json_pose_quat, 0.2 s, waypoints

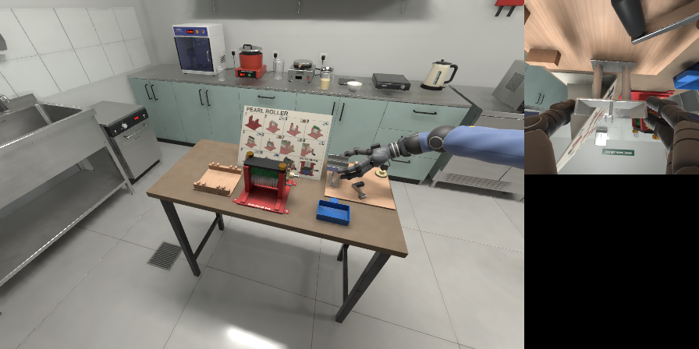R 888 -333 108, 22 82 -52, -97 26 0, 114, tips 0 -69 177, 15 67 178, -15 67 178. Base. Head 2 39. Camera 142 -5 650, 77 3 -63, 4 -100 -1
{"arm": {"position": [0.888, -0.333, 0.108], "rotation": [0.385, -0.532, 0.693, 0.299], "gripper": 0.114, "thumb": [0.000, -0.069, 0.177], "index": [0.015, 0.067, 0.178], "middle": [-0.015, 0.067, 0.178]}, "base": [0.000, 0.000, 0.000], "head": [0.036, 0.680]}

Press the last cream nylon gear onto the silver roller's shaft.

{"arm": {"position": [0.887, -0.334, 0.110], "gripper": 0.115, "thumb": [0.000, -0.070, 0.177], "index": [0.015, 0.068, 0.178], "middle": [-0.015, 0.068, 0.178]}}
